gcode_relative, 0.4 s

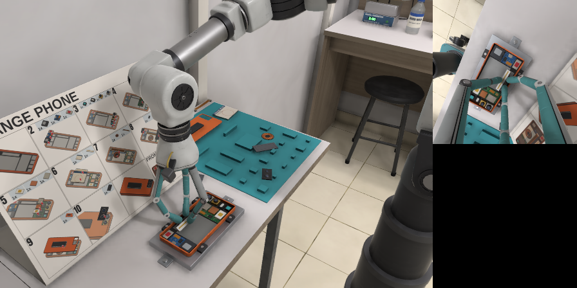R 414 212 34, -8 0 -100, 100 -4 -8, 12, tips 0 -14 199, 10 5 199, -11 6 199. Base. Camera 50 680 626, 43 -70 -56, -84 -54 3

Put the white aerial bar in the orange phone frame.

G91 G1 X-0.2 Y0.1 Z17.7 A0.0 B0.0 C0.0 S16.8
M100 (index) 0.6 1.0 0.3
M100 (middle) -1.0 0.3 1.1
